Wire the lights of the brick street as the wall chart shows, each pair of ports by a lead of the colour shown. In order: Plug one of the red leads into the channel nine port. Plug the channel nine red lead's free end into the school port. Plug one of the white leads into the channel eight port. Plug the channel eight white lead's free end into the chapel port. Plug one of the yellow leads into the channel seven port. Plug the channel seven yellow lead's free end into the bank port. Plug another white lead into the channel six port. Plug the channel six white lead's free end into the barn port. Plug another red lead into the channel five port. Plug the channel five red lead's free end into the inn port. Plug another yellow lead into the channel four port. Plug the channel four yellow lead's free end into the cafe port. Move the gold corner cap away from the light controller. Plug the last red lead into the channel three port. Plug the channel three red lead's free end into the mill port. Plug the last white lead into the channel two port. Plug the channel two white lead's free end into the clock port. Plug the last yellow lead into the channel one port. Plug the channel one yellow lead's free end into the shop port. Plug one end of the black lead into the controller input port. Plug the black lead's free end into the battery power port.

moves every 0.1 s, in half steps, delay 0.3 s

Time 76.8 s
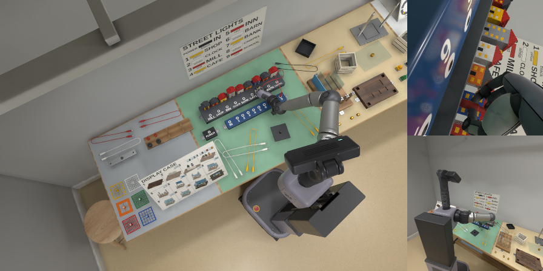C574 R544909438501549587404476515001t512529590i516546592m506538552r492537546e616837386

R498500498t500498500i500502500m500500499
Rt500498500i499503500
R500498496t500497499i499504499
R498492492498498500500t501494500i499508499m500499503r500499502
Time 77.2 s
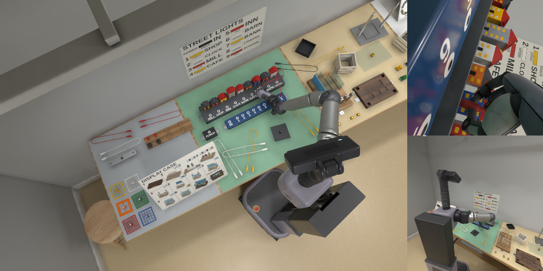C574 R543909438501549587404476515002t512528591i516546592m506538552r492537546e616837386

R499482486496498500500m500498506r500498505
R497470476492498502500t502499500m500498506r500498506
R494456464488498501500m500499506r500498506
R490442447480496503500m500501505r500499504
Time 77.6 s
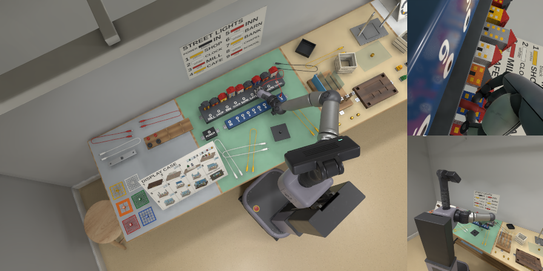C574 R543909437501549587404476514008t512524590i515551592m506538552r492536546e616837386

R489428435474494505500t501501500r500500503
R489418429472492505500m500501502
R489420435474492505500r500500501
R490436451480492503500
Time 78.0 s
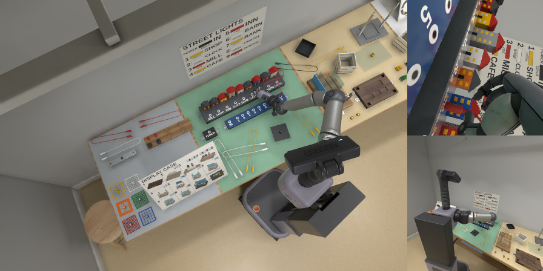C574 R543903432499555584404476515011t514522590i515556591m506536560r492534554e621832385

R493456468486496503500
R497476484492498502500
hold
hold
